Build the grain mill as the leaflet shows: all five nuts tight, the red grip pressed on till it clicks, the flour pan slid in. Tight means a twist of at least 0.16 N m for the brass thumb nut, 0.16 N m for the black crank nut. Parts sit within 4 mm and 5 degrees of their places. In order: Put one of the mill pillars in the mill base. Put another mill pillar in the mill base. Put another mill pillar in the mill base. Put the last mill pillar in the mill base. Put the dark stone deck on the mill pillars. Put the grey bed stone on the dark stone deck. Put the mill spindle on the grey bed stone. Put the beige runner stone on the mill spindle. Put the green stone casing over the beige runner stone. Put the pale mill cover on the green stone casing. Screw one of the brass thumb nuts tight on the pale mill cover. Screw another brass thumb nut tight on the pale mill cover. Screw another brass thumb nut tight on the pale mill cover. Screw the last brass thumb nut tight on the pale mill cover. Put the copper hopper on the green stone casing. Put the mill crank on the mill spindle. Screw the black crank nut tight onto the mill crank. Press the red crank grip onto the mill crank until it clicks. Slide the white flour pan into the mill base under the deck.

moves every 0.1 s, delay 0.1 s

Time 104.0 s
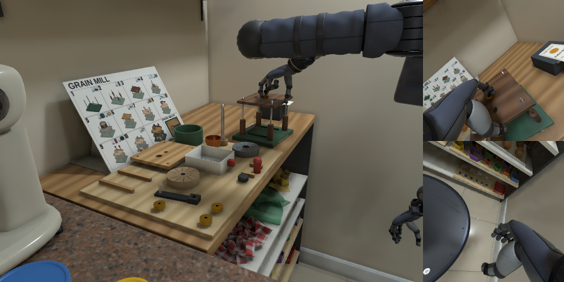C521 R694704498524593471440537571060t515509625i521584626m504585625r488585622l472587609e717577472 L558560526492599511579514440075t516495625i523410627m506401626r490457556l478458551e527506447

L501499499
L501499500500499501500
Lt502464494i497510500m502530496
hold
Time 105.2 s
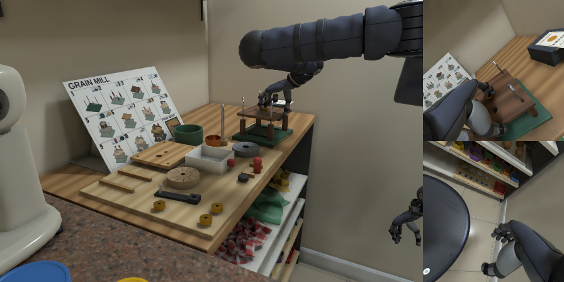C521 R694704498524593471440537571060t515509625i521584626m504585625r488585622l472587609e717577472 L558573525490599510579514440075t516495625i524410627m507401626r490457556l478458551e528512448

L501508499
L500504499t502469497m502525498
hold
hold
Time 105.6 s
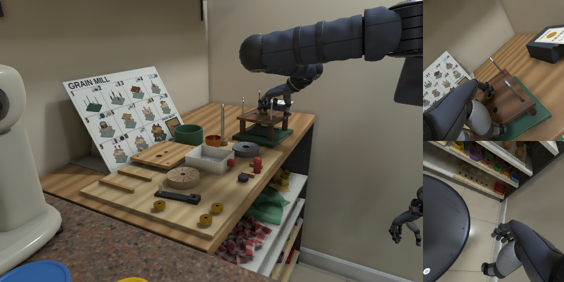C521 R694704498524593471440537571060t515509625i521584626m504585625r488585622l472587609e717577472 L558577525490599510579514440075t516495625i524410627m507401626r490457556l478458551e528514448

Lm502527497
Lt501475498i497505500m501521499
Lt500492500i499502500m501507500
Lt500501500i500499500m500499500
Lt500502500i500498500m500498500
Lt500503500i500496500m500497500
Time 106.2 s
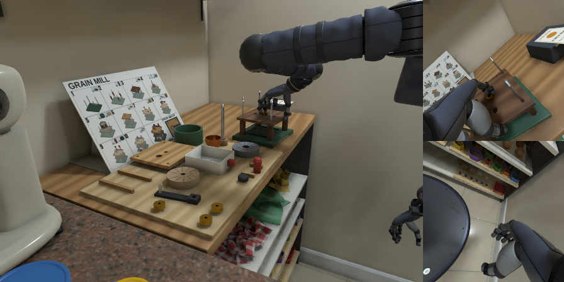C521 R694704498524593471440537571060t515509625i521584626m504585625r488585622l472587609e717577472 L558577525490599510579514440078t516497625i524409627m506399626r490457556l478458551e528514448

Lt500504500i499496500m501497500
L501500500t500513499i499488499m501496500r500502504l500501501
Li500489498m500497500l501502505
L500501500499500500500r500502507l500501504
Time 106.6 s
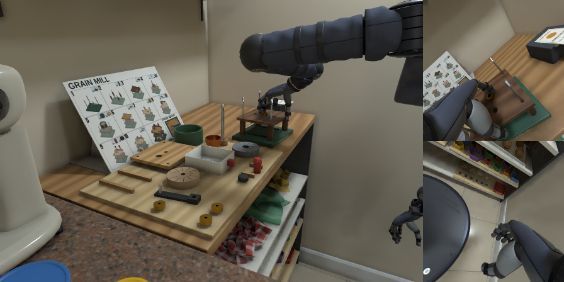C521 R694704498524593471440537571060t515509625i521584626m504585625r488585622l472587609e717577472 L558576525490599510579514440093t516506624i523400626m507395626r490458557l478459552e528514448

Li500498500l500501503
Lr500500504l500500502
Lm500502499r500500502
Lr500500502l501500502
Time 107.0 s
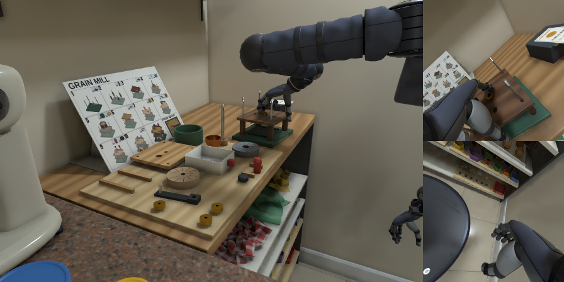C521 R694704498524593471440537571060t515509625i521584626m504585625r488585622l472587609e717577472 L558577525490599509579514440096t516511623i524397625m506394626r490459563l478460556e528514448

Lm500501500r500500502
Lt499499500l500500502
Ll500500502
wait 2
L500498500
L500490500
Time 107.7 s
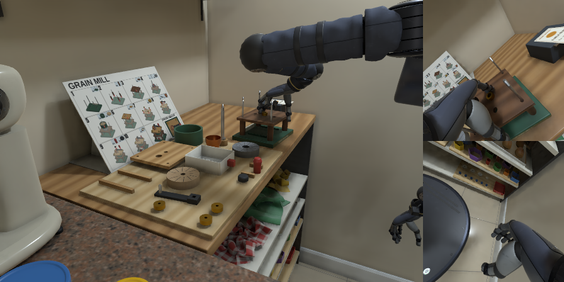C521 R694704498524593471440537571060t515509625i521584626m504585625r488585622l472587609e717577472 L558577525490599509579514440096t515510623i523397625m506395626r490459566l478460559e528514448

L499481499500502500500t500501500
L495469495499505499500
L490463488498509498500t500501500i500497499m500499500e486474476
L479476476498511498500e481479458
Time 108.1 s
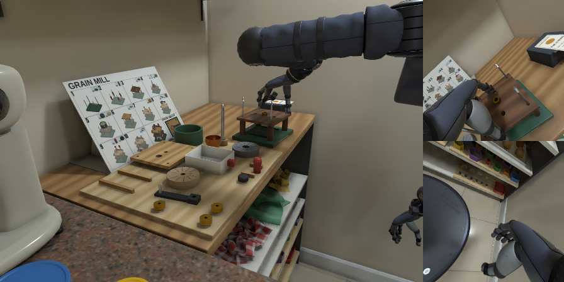C521 R694704498524593471440537571060t515509625i521584626m504585625r488585622l472587609e717577472 L557566524491599509576512436096t515511623i523397625m506395626r490459566l478460559e526510446

L470496465498511498500t500501500m500498500e481490444
L468509460498511498500e484497437
L469514459498511498500e490500436
L471516458497511499500e495501436
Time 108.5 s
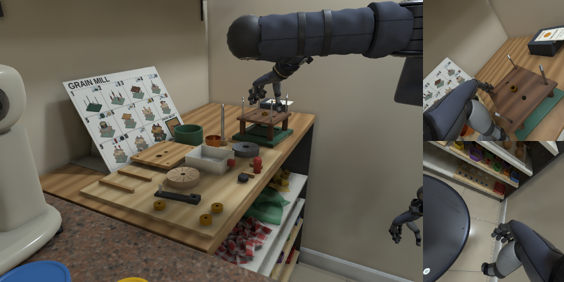C521 R694704498524593472440537571060t515509625i521584626m504585625r488585622l472587609e717577472 L545565509495600507564508423096t515512623i524395624m506394626r490459566l478460559e519504424

L472516458497511499500e500499437
L472515458497511498500e505497439
L472514460498512498500
L477523468498512499500
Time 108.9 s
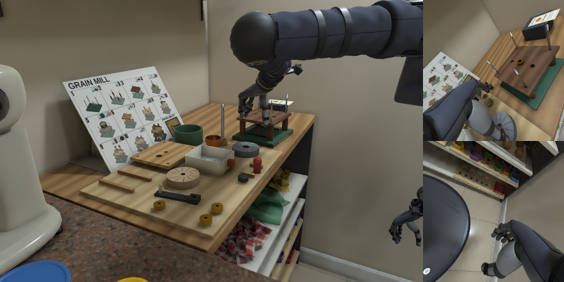C521 R694704498524593471440537571060t515509625i521584626m504585625r488585622l472587609e717577472 L533572491499600503550504413096t515512623i524395624m506394626r490459566l478460559e519504396

L484533478497512499500
L491530489497509499500
L496521497498505500500
L500510500
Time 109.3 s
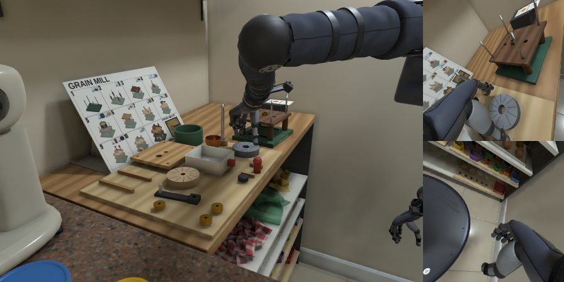C521 R694704498524593471440537571060t515509625i521584626m504585625r488585622l472587609e716576472 L527583482500600500536500407096t515512623i524395624m506394626r490459566l478460559e522506385

L501504500500501500500
hold
hold
hold
hold
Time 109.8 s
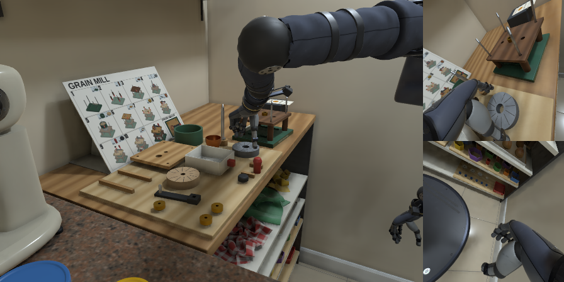C521 R694704498524593471440537571060t515509625i521584626m504585625r488585622l472587609e716576472 L527585482500600500535500406096t515512623i524395624m506394626r490459566l478460559e521506386

hold
hold
L500500501
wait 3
L500507501
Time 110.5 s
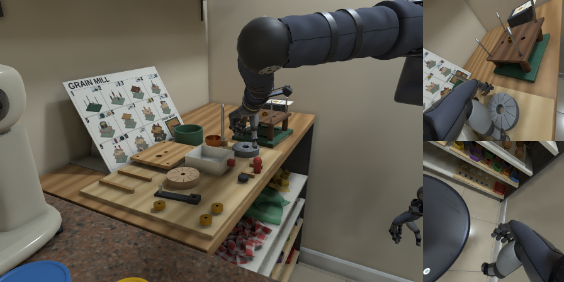C521 R694704498524593471440537571060t515509625i521584626m504585625r488585622l472587609e716576472 L527585483500600500535500406096t515512623i524395624m506394626r490459566l478460559e521506386

L500514502500499500500
L500516502
L500514501
L500509500
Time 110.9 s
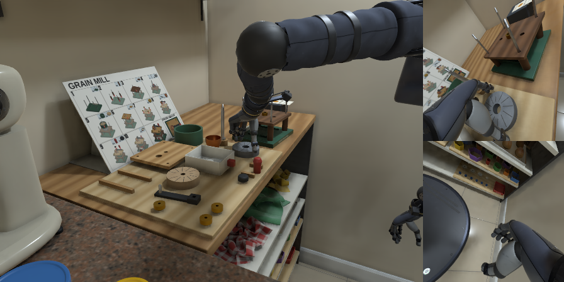C521 R694704498524593471440537571060t515509625i521584626m504585625r488585622l472587609e716576472 L527590483500600500535500406096t515512623i524395624m506394626r490459566l478460559e521509388

hold
hold
hold
L501500500t500491502i500508501m500508500
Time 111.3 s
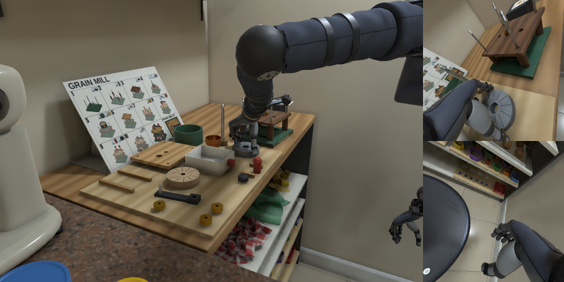C521 R694704498524593471440537571060t515509625i521584626m504585625r488585622l472587609e716576472 L527592483500600500535500406096t515512623i524395624m506394626r490459566l478460559e521510389

Li500512501m500512500
Lt500492501i500511500m500511500
Lt500497500i500499499m500504500
Lt500493501i500498500m500502500
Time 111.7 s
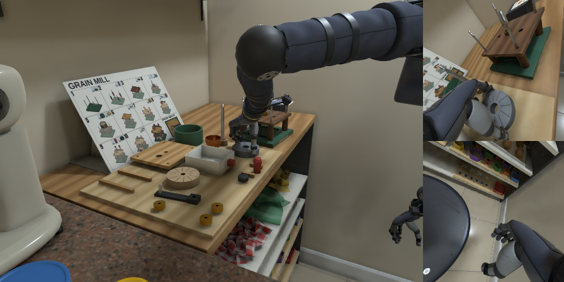C521 R694704498524593471440537571060t515509625i521584626m504585625r488585622l472587609e716576472 L527592483500600500535500407086t515505624i524405625m506404626r490459566l478460559e521510389

Lt501477502i499507502m500510499r500500498l501500498
Lt502461500i499517502m500518498r500500497
L501499500t502458498i499519502m500522498l501500497
L501496500t502458497i499519501m500523498r500500497
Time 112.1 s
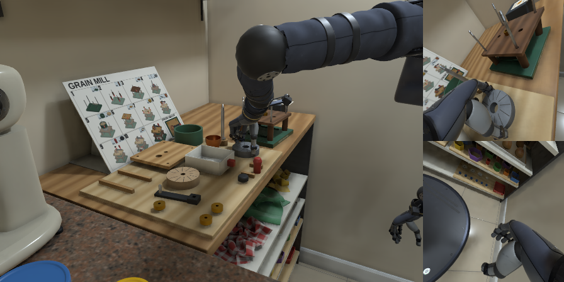C521 R694704498524593471440537571060t515509625i521584626m504585625r488585622l472587609e716576472 L527592483500600500535500407083t515502625i523404626m506404625r490459564l479460558e521510389

L500491501r500500497l500500498
L500483500i499519501l500500498e500491497
L500479500r499500497l500500498e500489496
L500479500e501492495
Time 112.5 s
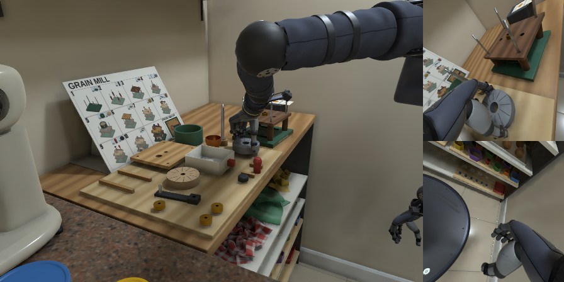C521 R694704498524593471440537571060t515509625i521584626m504585625r488585622l472587609e716577472 L527588483500600500536500407082t515501625i524404626m506404625r491460561l479460555e521508388

L500483500r500499497l500499498e501494496
L500490500e500495498
hold
Lr500499498l500499498
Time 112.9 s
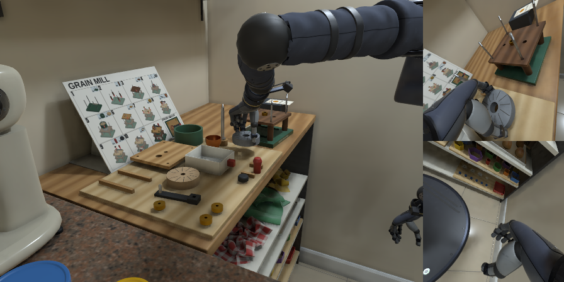C521 R694704498524593471440537571060t515509625i521584626m504585625r488585622l472587609e716577472 L527582483500600500535500406082t515501625i524404626m506404625r490459558l479459553e521505386

hold
L501497500
L501490500r499499499
L501481501500499500500
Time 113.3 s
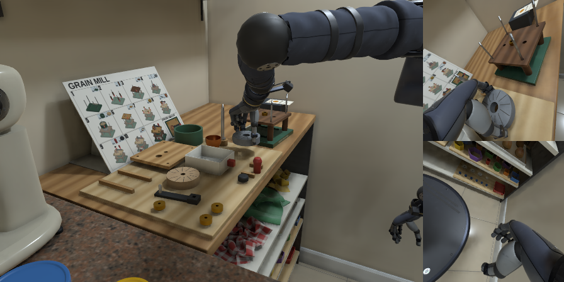C521 R694704498524593471440537571060t515509625i521584626m504585625r488585622l472587609e717577472 L527582483500600500535500406082t515501625i524404626m506404625r490458556l478458551e521505386

L501468503500497500500
L503458506500496500500
L506454513500495500500
L511457521500495500500
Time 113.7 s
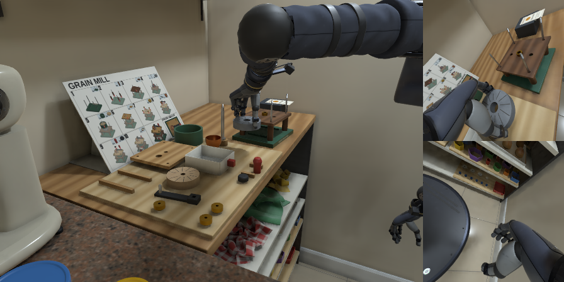C521 R694704498524593471440537571060t515509625i521584626m504585625r488585622l472587609e717577472 L527570484500600500539500408082t515501625i524404626m506404625r490458556l478458551e522502385

L514464531500495500500e492485534
L517472539500496500500e492485545
L519479543e495487552
L521486544e498489552
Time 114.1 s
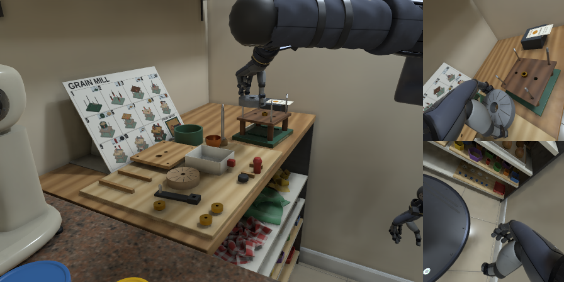C521 R694704498524593471440537571060t515509625i521584626m504585625r488585622l472587609e716576472 L534553499500600500546500411082t515501625i524404626m506404625r490458556l478458551e519496398

L522491545
L523496545
L523505543500498501500
L522515539500496501500
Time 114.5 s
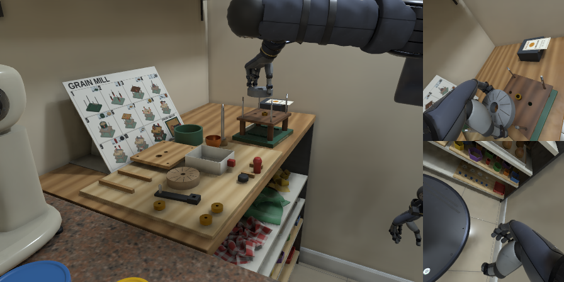C521 R694704498524593471440537571060t515509625i521584626m504585625r488585622l472587609e717577472 L543551519500600500546500411082t515501625i524404626m506404625r490458556l478458551e519493421

L518526529501497500500e510512538
L511533518501498500500e507515524
L504529507501498500500
L501519501
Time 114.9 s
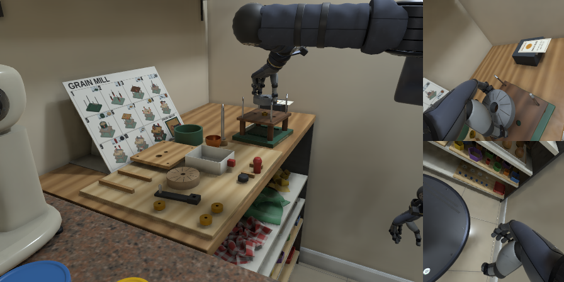C521 R694704498524593471440537571060t515509625i521584626m504585625r488585622l472587609e716576472 L550563530500600500550500413082t515501625i524404626m506404625r490458556l478458551e523498438

L500509499
hold
hold
Lt500459497i498519501r500499500
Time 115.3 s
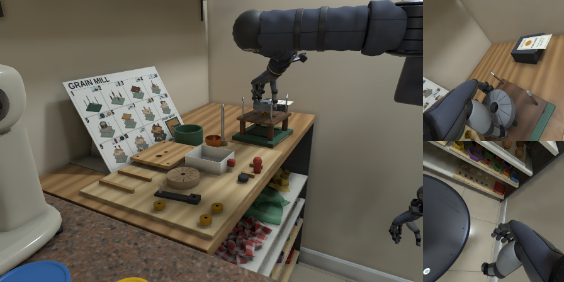C521 R694704498524593471440537571060t515509625i521584626m504585625r488585622l472587609e716576472 L550567530500600500551500414082t515501625i524404626m506404625r490458556l478458551e523501440

hold
hold
L500498499
hold
hold
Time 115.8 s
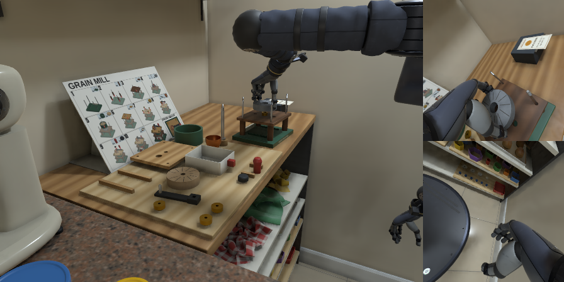C521 R694704498524593471440537571060t515509625i521584626m504585625r488585622l472587609e716576472 L550567530500600500551500414082t514501625i524404626m506404625r490457556l478458551e523501439

L500499499
hold
hold
L501503500
L501507500t502459497m500524498
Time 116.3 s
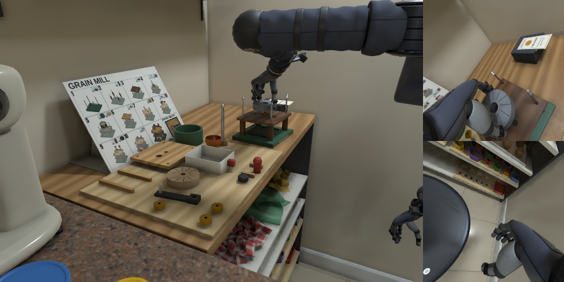C521 R694704498524593471440537571060t515509625i521584626m504585625r488585622l472587609e716576472 L550567530500600500551500414082t514501625i524404626m506404625r490457556l478458551e523501439

L501508499
L500506499500500499500
L500505500
L500504500
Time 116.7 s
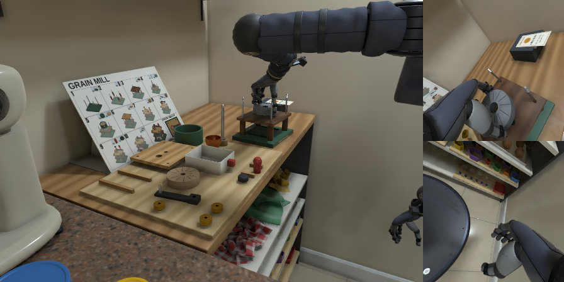C521 R694704498524593471440537571060t515509625i521584626m504585625r488585622l472587609e716576472 L550571530501600500551500414082t514501625i524404626m506404625r490457556l478458551e523503439

L501502500
hold
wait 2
L500500500
L500502500t503460497
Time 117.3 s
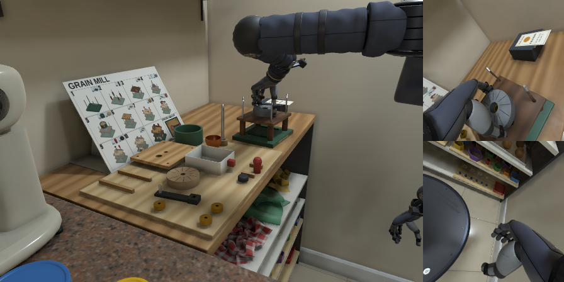C521 R694704498524593471440537571060t515509625i521584626m504585625r488585622l472587609e716576472 L550572530501600500551500414082t514501625i524404626m506404625r490457556l478458551e523504440

L500504499
L500503499
hold
hold
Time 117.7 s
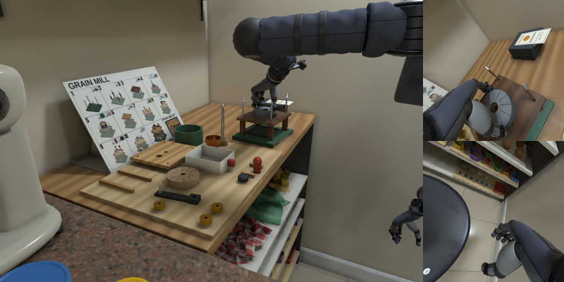C521 R694704498524593471440537571060t515509625i521584626m504585625r488585622l472587609e716576472 L550573530501600500551500414082t515501625i524404626m506404626r490457556l478458551e523505440

L500500500t501469499i499514501m500518499
Lt500490501i499505501m500506500
Lt500501500i500499500m500499500
Lt500502500i500498500m500498500
Lt500502500i500498500m500497500
Lt500503500m500496500
Lt500507499i500494499m500492500r500502503l500501504
Li500494499r500503504l500501503
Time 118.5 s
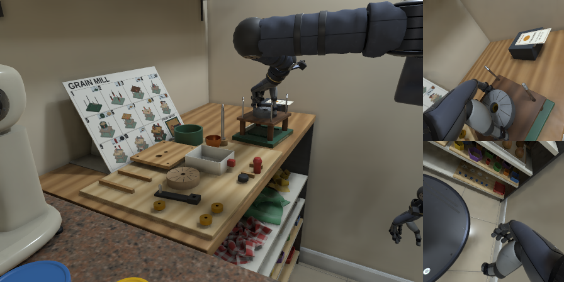C521 R694704498524593471440537571060t515509625i521584626m504585625r488585622l472587609e716576472 L550573530501600500551500414090t515506625i524401626m506400626r490457556l478458551e523505440

Li500495499r500502506l501502506
Li500498499l500501503
Lr500500502l500500503
Lt500501500r500500502l500500502
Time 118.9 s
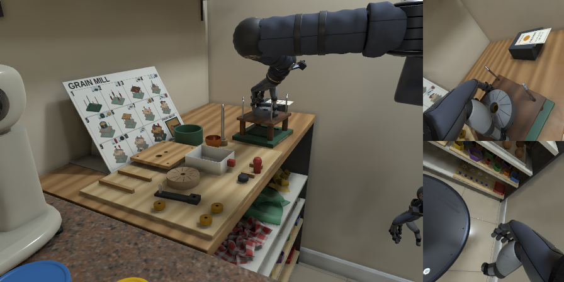C521 R694704498524593471440537571060t515509625i521584626m504585625r488585622l472587609e716576472 L550573530501600500551500414096t515512623i524395625m506394626r490459562l478461557e523505440

Lr500500502
Lr500500502
Lr500500502l501500501
L501494500r500500502
L501489500
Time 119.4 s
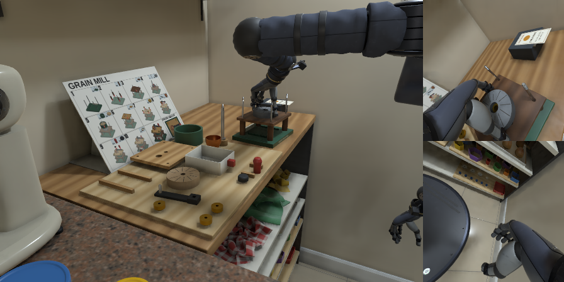C521 R694704498524593471440537571060t515509625i521584626m504585625r488585622l472587609e716576472 L550573530501600500551500414096t515512623i524394624m506394626r490460564l478461559e523505440

L500487500e499490499
L500489500e499490499
L500493500
hold
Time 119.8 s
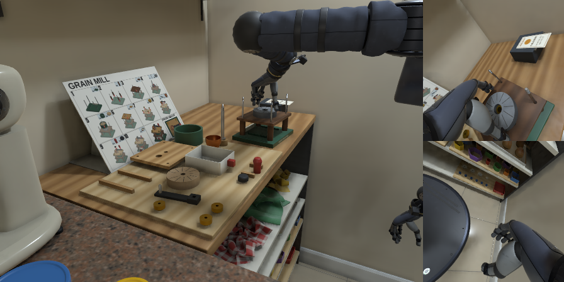C521 R694704498524593471440537571060t515509625i521584626m504585625r488585622l472587609e717577472 L550568530501600500551500414096t515512623i524394624m506394626r490460566l479460559e523502439

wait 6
Lm500501500
L501500500i498500500m499517499
Li495500500m499544487
Li493500500m500557463
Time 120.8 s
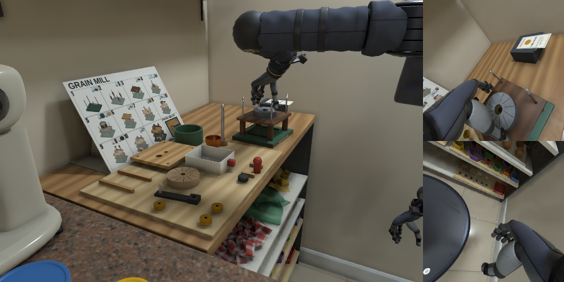C521 R694704498524593471440537571060t515509625i521584626m504585625r488585622l472587609e717577472 L550568530501600500551500414096t515512623i523394624m506398626r490460566l479460559e523502439

Li494500500m501542455
Lm501520467
Lm501505486
Lm500502493
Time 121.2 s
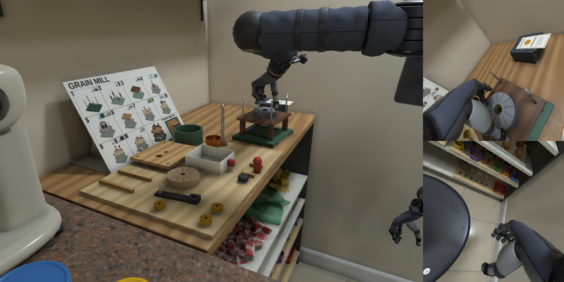C521 R694704498524593471440537571060t515509625i521584626m504585625r488585622l472587609e717577472 L550568530501600500551500414072t515512623i516395624m506455582r490460566l479460559e523502439

Lm500500495
L499495500t500499500i499499500
L499486500501500499500
L493476498502500497500t500492501i500508501
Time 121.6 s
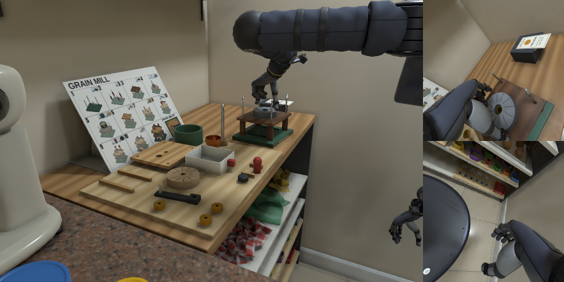C521 R694704498524593471440537571060t515509625i521584626m504585625r488585622l472587609e717577472 L550567530501600500551500414071t515512623i516395624m506456575r490460566l479460559e523501439

L482469493503499494500t500491501i500509501
L468474488504499492500t500484501i500516501
L457492482505500492500t500486500i500514500e490501458
L451503477505502491500t500488500i500513500e492505453
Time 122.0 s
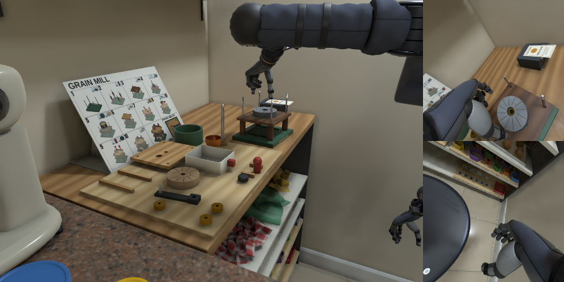C521 R694704498524593471440537571060t515509625i521584626m504585625r488585622l472587609e717577472 L543556528508600505551500414056t515502624i515406625m506456575r490460566l479460559e520498430

L451505473505504490500t500486500i500512500e494507450
L454499469505504491500t500485500i500512500e499504453
L457492466505502491500i500511500
L462488465505499491500t500498500i500504500m500500499
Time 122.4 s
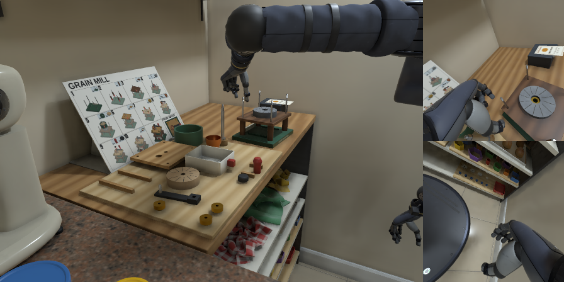C521 R694704498524593471440537571060t515509625i521584626m504585625r488585622l472587609e716577472 L523557516522597511547500412030t515484624i515422625m506456575r490460566l479460559e518500409

L467489465505497492500t501487497i502515497m500500497r500500498l500500499
L476497473504497493500t500498500i500502500m501500500r500500501l500500501
L487508485502498495500t499500500i500501500m500500501r500500501
L496512496501499498500t500490498i500510498m500500499r500500499l500500499
